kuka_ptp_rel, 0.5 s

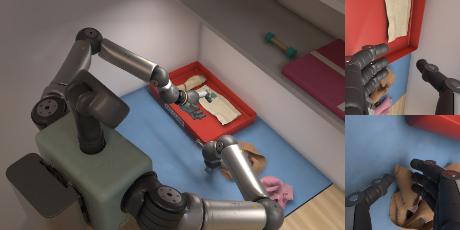R joints 59 35 -76 106 -63 -44 140, 561 -64 31, 46 21 -87, 89 -2 46, 29, tips 0 -24 145, 23 21 147, 0 22 147, -23 22 147. L joints 101 37 -114 111 -40 -38 -42, 659 95 173, 72 -19 -67, 64 -17 75, 44, tips 0 32 145, 23 -30 147, 0 -30 147, -23 -31 146. Torso joints 731. Base. Camera -284 -606 1349, 50 47 -73, 69 -73 1

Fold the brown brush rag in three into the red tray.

R: PTP_REL {A1 -0.05, A2 -0.70, A3 -0.07, A4 -1.77, A5 1.08, A6 0.31, A7 -1.50}
R: GRIP(6.1)
R: SET_thumb({thumb_x 0.0, thumb_y 9.5, thumb_z -3.0})
R: SET_index({index_x 0.0, index_y -6.4, index_z -1.9})
R: SET_middle({middle_x 0.0, middle_y -5.8, middle_z -1.9})
R: SET_ring({ring_x 0.0, ring_y -6.4, ring_z -1.9})
L: GRIP(44.8)
